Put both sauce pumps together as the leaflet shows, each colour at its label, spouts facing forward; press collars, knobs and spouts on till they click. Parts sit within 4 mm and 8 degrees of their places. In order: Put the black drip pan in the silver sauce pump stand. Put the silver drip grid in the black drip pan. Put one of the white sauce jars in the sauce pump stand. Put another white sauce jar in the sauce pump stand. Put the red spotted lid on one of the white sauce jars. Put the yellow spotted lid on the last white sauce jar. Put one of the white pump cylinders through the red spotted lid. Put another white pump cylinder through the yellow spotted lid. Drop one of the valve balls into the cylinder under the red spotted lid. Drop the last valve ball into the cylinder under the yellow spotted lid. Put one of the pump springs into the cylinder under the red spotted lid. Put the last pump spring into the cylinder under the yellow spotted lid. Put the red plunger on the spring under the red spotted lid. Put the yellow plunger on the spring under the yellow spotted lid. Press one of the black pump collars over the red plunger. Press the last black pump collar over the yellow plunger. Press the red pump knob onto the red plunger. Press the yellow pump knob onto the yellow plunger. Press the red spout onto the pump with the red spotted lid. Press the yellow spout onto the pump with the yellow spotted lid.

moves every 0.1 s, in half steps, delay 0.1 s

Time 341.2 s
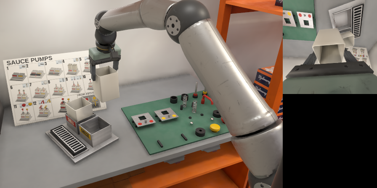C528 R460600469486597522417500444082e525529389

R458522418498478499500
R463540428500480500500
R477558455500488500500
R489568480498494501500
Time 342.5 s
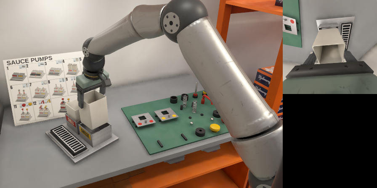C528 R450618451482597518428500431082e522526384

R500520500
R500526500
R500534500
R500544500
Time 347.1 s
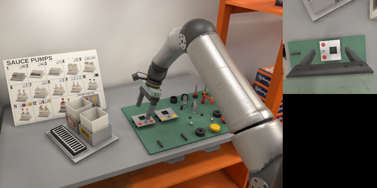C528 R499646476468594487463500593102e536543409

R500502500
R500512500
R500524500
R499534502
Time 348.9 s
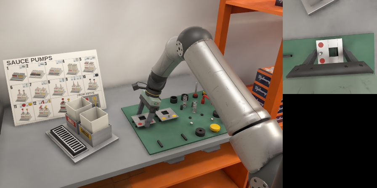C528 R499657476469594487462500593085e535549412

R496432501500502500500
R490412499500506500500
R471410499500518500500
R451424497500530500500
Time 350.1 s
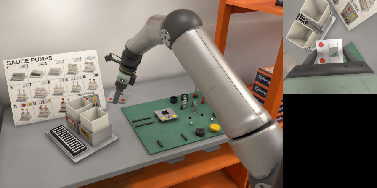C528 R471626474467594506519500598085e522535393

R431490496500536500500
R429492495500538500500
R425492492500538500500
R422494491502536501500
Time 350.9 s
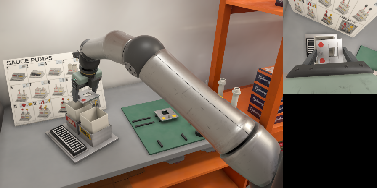C528 R437623471476594523569500573085e500549384

R482496499499502502500
hold
hold
R500498500
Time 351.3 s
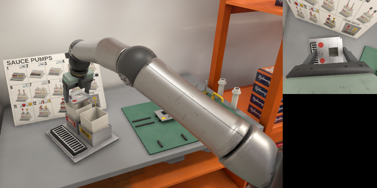C528 R431623471476594524572500570085e497553384

R500500500
R500510500
R500520500
R500524500
R500522500500502500500
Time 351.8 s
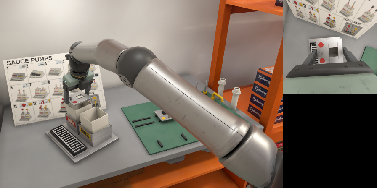C528 R431625471476594524571500570085e497554384

R500520500
R500518500
hold
hold
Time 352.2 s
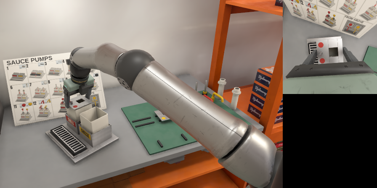C528 R431630471476594524572500569085e496556384

R500498500
hold
R500500500500500500510
R500500500500500500509
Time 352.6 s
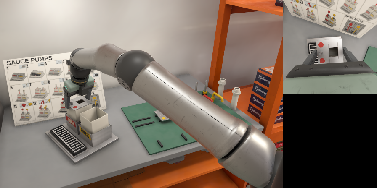C528 R431630471476594524572500569088e496556385

R500498500
R502488501
R504472501500498500500
R512462501500486500500
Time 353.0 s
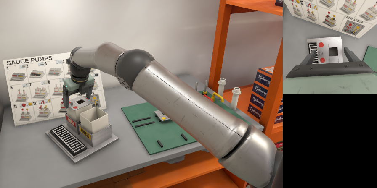C528 R431628471476594524572500569094e496555385

R526462503501472498500
R542470505501458498500
R550480507498448499507
R556488509498444499500
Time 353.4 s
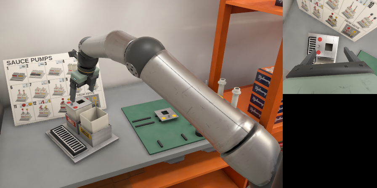C528 R438621472472594518552499585094e502548386

R558492507499442498500
R559496505499442498500
R562500508499442498500
R562502508499442498500
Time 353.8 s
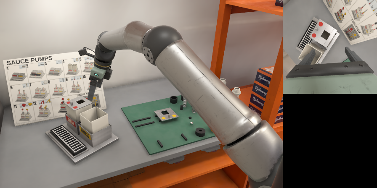C528 R451620473468595503510500600101e512544394

R562502508501442498500
R564506509501442498500
R564508509501442498500
R564510509501442498500
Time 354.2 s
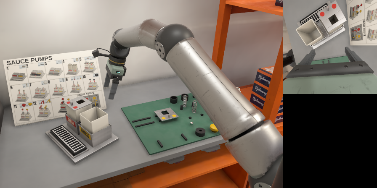C528 R465620475471595490465499594101e520545401

R564510507499442498500
R566512509501442498500
R568514510501442498500
R570516510501442498500
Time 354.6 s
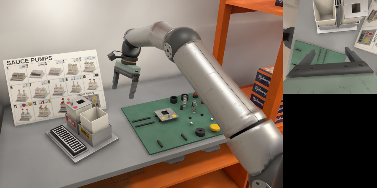C528 R480623477480596479428500569101e527548408

R569518512500442500500
R571520513501442498500
R573522513502442499500
R573524513502442501500
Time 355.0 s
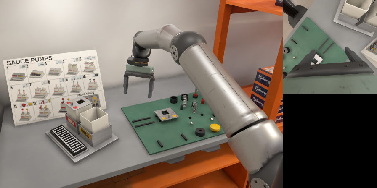C528 R496627480492596473405500530101e532552413

R577530514502442499500
R581538515502444499500
R581544515500446500500
R578552517500452500500e517512513
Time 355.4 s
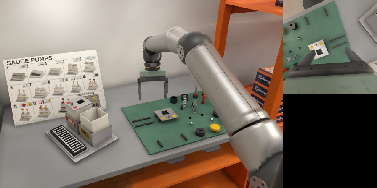C528 R514634484503596474401500486101e537553415

R568554516502462499500
R547542509502478499500
R528530505500492500500
R512516503500498500500
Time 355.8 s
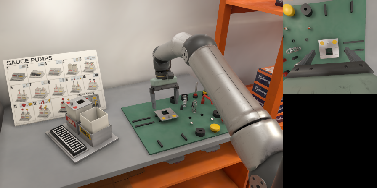C528 R527645486510597476407500463101e541556418

hold
hold
hold
hold
R500510500
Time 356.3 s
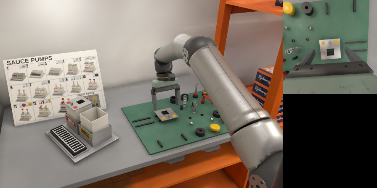C528 R527646487510597476407500463101e541556419

R498524499
R498536499
R501542498
R500538500
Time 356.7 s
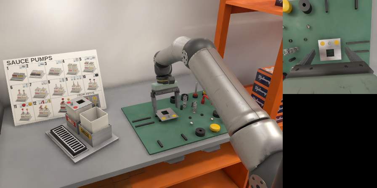C528 R527651486510597476407500463101e541559420

R500526500
R500514500
hold
hold
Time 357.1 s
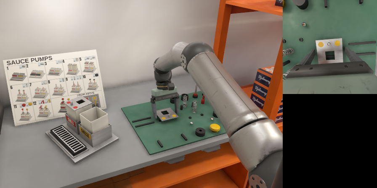C528 R527657486510597476407500463101e541562421

R500500500500500500474
hold
hold
hold
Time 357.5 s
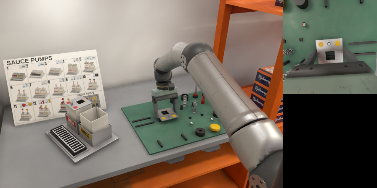C528 R527657486510597476407500463086e541562421

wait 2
R500486500
R496468499500502500500
R484442491500510500500
R467424483500518500500
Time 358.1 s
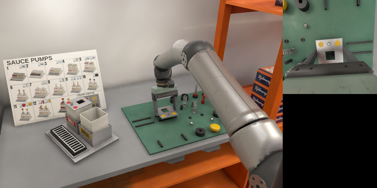C528 R527652486509597476407500464086e541560420

R448424476500526500500
R436440468500532500500
R431454465500536500500
R431460465500536500500
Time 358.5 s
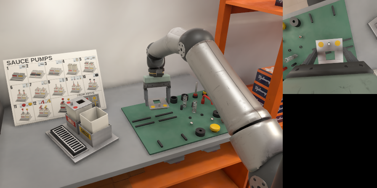C528 R514638480504597475401500485086e537550414

R428466466498536499500
R426472466498536499500
R427476464499536502500
R429476464499534502500
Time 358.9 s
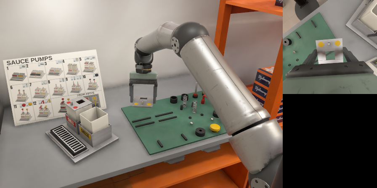C528 R498631472497597474401501514086e532545408

R426478466500534500500
R424482465500536500500
R421484462500536500500
R421484462500536500500
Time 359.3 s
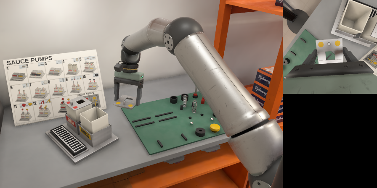C528 R481626464490597476409500541086e526541402

R418484459500536500500
R414486458502534501500
R414490458499530502500
R420492460499526502500
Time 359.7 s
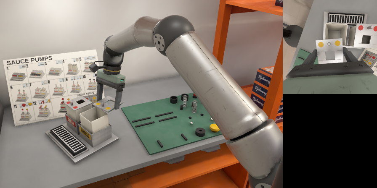C528 R462623455484597480423500564086e519538395

R439494471500518500500
R461494481500508500500
R484498491
hold
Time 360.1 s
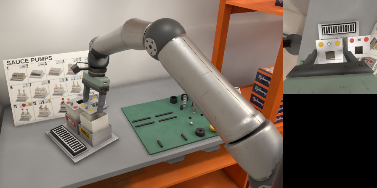C528 R451623449482597482431500572086e513539390

hold
hold
R501510502
R501520502
R500526500
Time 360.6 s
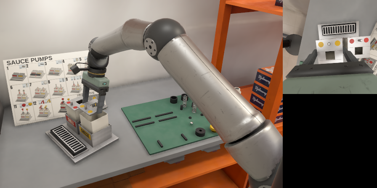C528 R451624449481597482430500572086e513539391

R500524500
R500520500
R500516500
R500508500
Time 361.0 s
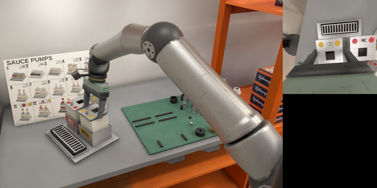C528 R451629449482597482430500572086e512541392

R500502500
hold
hold
R500500500500500500510
R500500500500500500508
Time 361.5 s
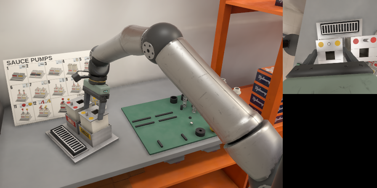C528 R451631449481597482431500572086e512542392

hold
hold
R500492500
R500480500
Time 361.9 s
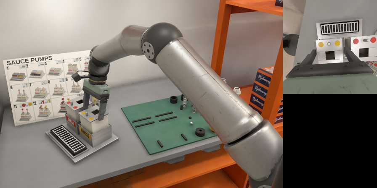C528 R451630449481597482431500572094e512542392

R511474505502502499500
R528476512506502493500
R554482521509504488500
R583488530514506485500
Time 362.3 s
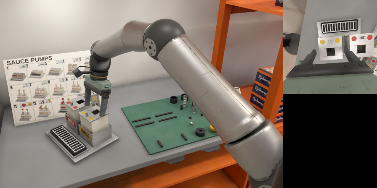C528 R454626451483597484431500573094e513539390

R600490537517506482460
R606494539518508478460
R605498540518508478460
R607498541518508478487e507484483
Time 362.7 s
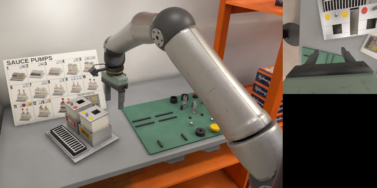C528 R474624458496600497435500576061e517532386

R607498541516508477500e502490486
R606498539516508477500
R607498541516508477500
R606500539516508477500
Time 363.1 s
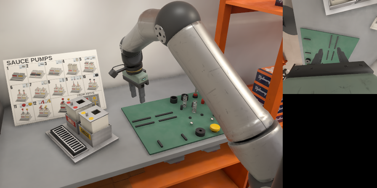C528 R498623467513599510440500580048e519528384

R606502539516508477500
R608500539515506475500
R608500539515506475500
R606500539514508477500
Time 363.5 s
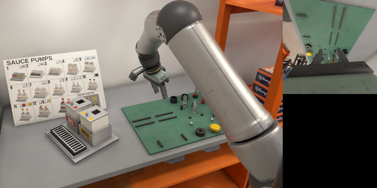C528 R522623476530593520445500583048e519529384

R606502537514508477500
R608502539514508477500
R606500537514508477500
R606500537513508476500
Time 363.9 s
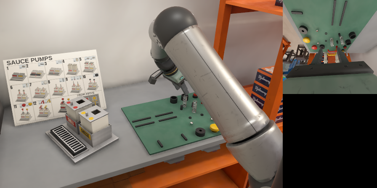C528 R546623485547584527450500587048e518533388

R604502536513506476500
R606504539513506476500
R606504537512508478500
R604504536512508478500
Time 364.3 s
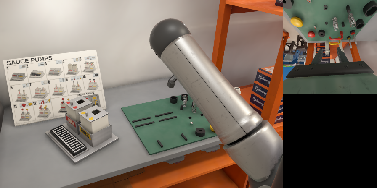C528 R570624493563571532455500589048e516542396

R604504536510506478500
R602506536510506478500
R600508535510506480500
R595512532507504481500
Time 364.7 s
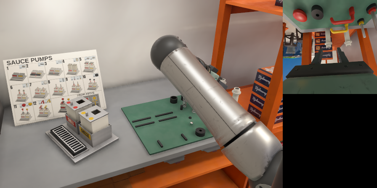C528 R594625501575557533460500592048e518554406

R580512527506502485500
R553512518504502493500
R527508509
R512504503501500498500
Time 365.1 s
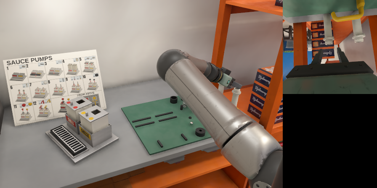C528 R611627507582548533463500593048e523566414

hold
hold
hold
R500500500499500504500
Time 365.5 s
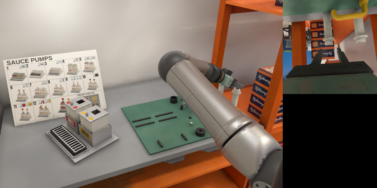C528 R613628508582547533463500593048e523567415

R500502500498500508500
R501504498494500513500
R501508498492500521500
R502508501491500527500
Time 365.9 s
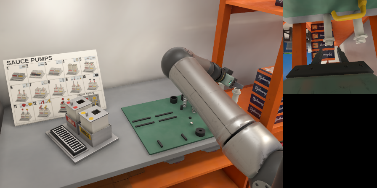C528 R612628508579552532463500593048e527563415

R502510501488500530500
R500510500487500532500
R501508498487500532500
R500508500488500530500
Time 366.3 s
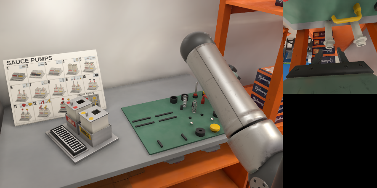C528 R613631508566571526463500593048e541552416

R500508500488500528500
R500508500492500523500
R500508500493500517500
R500512500
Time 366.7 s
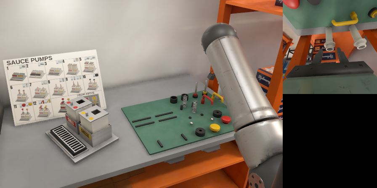C528 R613632508550584520463500593048e555548417

R500516500
R498512499
hold
hold
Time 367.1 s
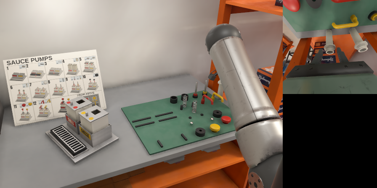C528 R613635508547586518463500593048e557549418

R500500500499500502468
hold
hold
hold
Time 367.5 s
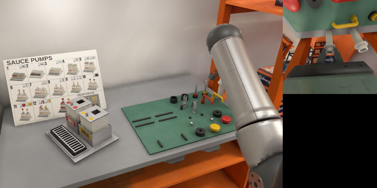C528 R613635508546587518463500593027e557549418

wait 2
R500486500
R500466500
R500436500
R500416500
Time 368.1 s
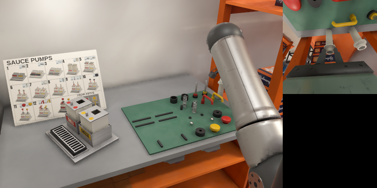C528 R613631508546587518463500593027e558547417

R496418499500498500500
R488432499500494500500
R462450494500484500500
R436464491500474500500
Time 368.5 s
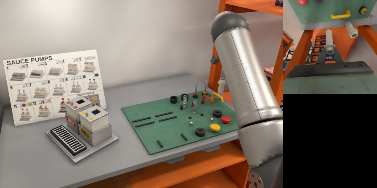C528 R612614507546587520461500592027e558540413

R420472489501468498500
R416478488500464500500
R412484487500464500500
R413486485500464500500
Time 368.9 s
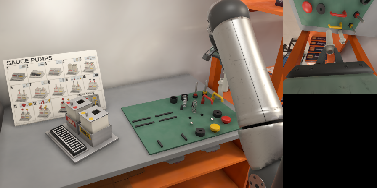C528 R595607505540587530440500580027e553529403

R412488487500464500500
R412490487499462502500
R410492486498462501500
R413492485498464499500
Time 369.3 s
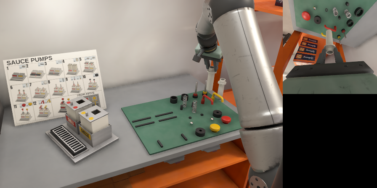C528 R575605502530587540420500559027e550522394

R411492485500464500500
R411492485500464500500
R411494485500464500500
R409494486499462502500
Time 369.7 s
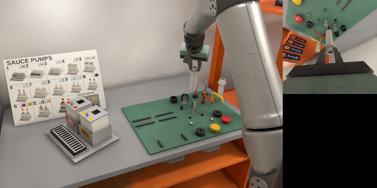C528 R555603498518587547406501535027e549517388

R409494484499462502500
R409494484500464500500
R410496482500464500500
R410498482499462502500
